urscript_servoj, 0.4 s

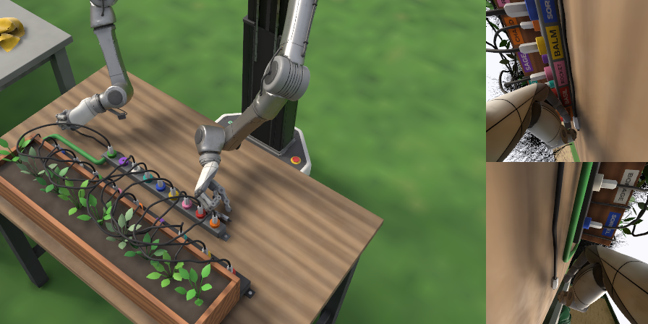R joints 56 27 -114 64 11 -80 70, 688 -317 33, 12 -89 -44, 99 15 -3, 8, tips 16 33 134, 17 68 135, 7 47 80, -11 43 71. L joints 56 33 -120 74 10 -84 78, 642 353 28, 11 88 -45, -99 13 2, 7, tips 16 -33 134, 17 -65 135, 7 -47 80, -11 -44 71. Torso joints 867. Base. Camera 1334 932 1340, -52 -38 -77, -61 79 2
servoj([0.9788, 0.4725, -1.9929, 1.1156, 0.1982, -1.3992, 1.2240]) # right
rq_move(235) # right
set_thumb([0.016, 0.033, 0.134]) # right
set_index([0.017, 0.068, 0.135]) # right
set_middle([0.007, 0.047, 0.080]) # right
set_ring([-0.011, 0.043, 0.071]) # right
servoj([0.9845, 0.5765, -2.0877, 1.2959, 0.1778, -1.4683, 1.3680]) # left
rq_move(238) # left
set_thumb([0.016, -0.033, 0.134]) # left
set_index([0.017, -0.065, 0.135]) # left
set_middle([0.007, -0.047, 0.080]) # left
set_ring([-0.011, -0.044, 0.071]) # left
set_torso([0.867])
set_base([0.000, 0.000, 0.0000])

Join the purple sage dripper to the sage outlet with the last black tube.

servoj([0.9571, 0.4459, -1.9976, 1.0528, 0.1927, -1.3657, 1.2297]) # right
rq_move(234) # right
servoj([0.9529, 0.5236, -2.0438, 1.2219, 0.2686, -1.5078, 1.3467]) # left
rq_move(230) # left
set_index([0.016, -0.071, 0.136]) # left
set_middle([0.007, -0.047, 0.079]) # left
set_base([0.000, 0.000, -0.0002])
